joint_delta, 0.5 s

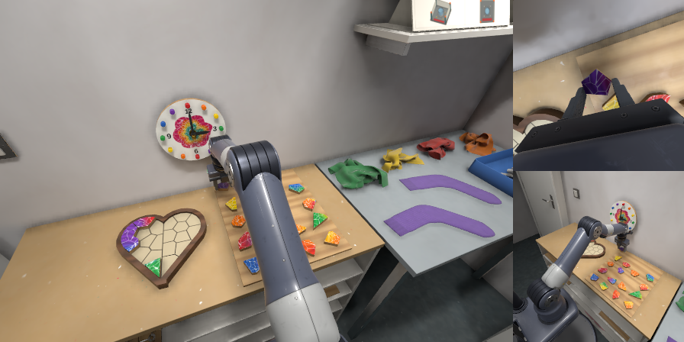R joints -2 62 47 -1 59 3, 726 16 71, 22 -1 -98, -2 -100 0, 51. Torso joints 472. Base. Camera 23 124 709, 73 -26 -63, -34 -94 0

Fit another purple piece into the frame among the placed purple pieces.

R395450586522464416491 B500500500
